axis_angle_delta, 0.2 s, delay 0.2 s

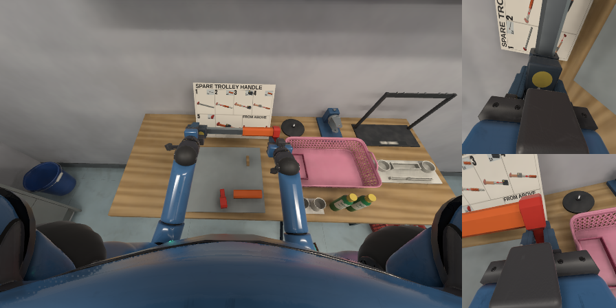R 578 -195 176, 88 2 -47, 1 -100 -4, 22. L 590 163 226, 88 2 -47, -47 3 -88, 46. Base. Head 1 59. Camera 98 1 847, 51 1 -86, 1 -100 0

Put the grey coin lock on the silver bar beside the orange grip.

right position: 0.0 0.0 0.1; rotation: 0.97 -0.22 -0.04 1.1; gripper: 0.0
left position: 0.0 -10.5 -0.3; rotation: -0.97 0.06 -0.23 0.5; gripper: 3.6
base: 0.0 0.0 0.0
head: -0.1 0.0
